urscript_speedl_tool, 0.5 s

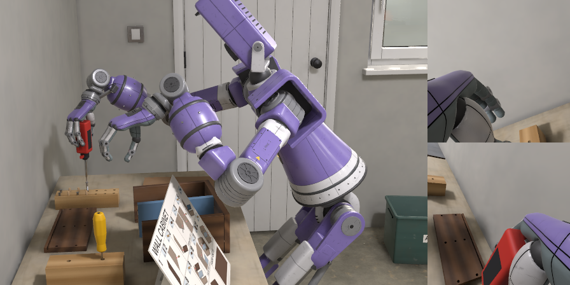R -430 565 1862, 13 98 -16, -64 -4 -77, 33, tips -1 22 122, 24 65 125, 6 74 126, -14 66 121. L -247 467 1414, -24 97 -9, 90 26 34, 36, tips 15 -22 125, 21 -72 126, 4 -72 125, -13 -73 122. Base. Camera 791, 0 29 96, 100 1 0

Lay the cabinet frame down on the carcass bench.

speedl(in_tool([0.013, 0.002, -0.059, 0.00, 0.00, 0.00]), a=5) # right
rq_move(207) # right
set_thumb([0.000, 0.000, 0.000]) # right
set_index([0.000, 0.000, 0.000]) # right
set_middle([0.000, 0.000, 0.000]) # right
set_ring([0.000, 0.000, 0.000]) # right
speedl(in_tool([0.000, 0.000, 0.000, 0.00, 0.00, 0.00]), a=5) # left
rq_move(160) # left
set_thumb([0.000, 0.000, 0.000]) # left
set_index([0.000, 0.000, 0.000]) # left
set_middle([0.000, 0.000, 0.000]) # left
set_ring([0.000, 0.000, 0.000]) # left
set_base([0.000, 0.000, 0.000])
